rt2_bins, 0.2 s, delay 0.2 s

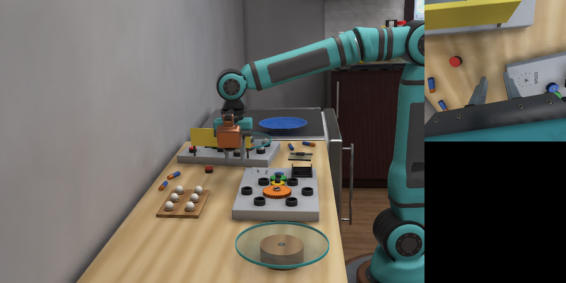R 544 163 922, -1 0 -100, -99 -14 1, 35. Camera 142 1534 1392, 31 -91 -28, -95 -31 -6

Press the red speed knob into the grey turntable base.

0 145 121 126 128 128 128 170
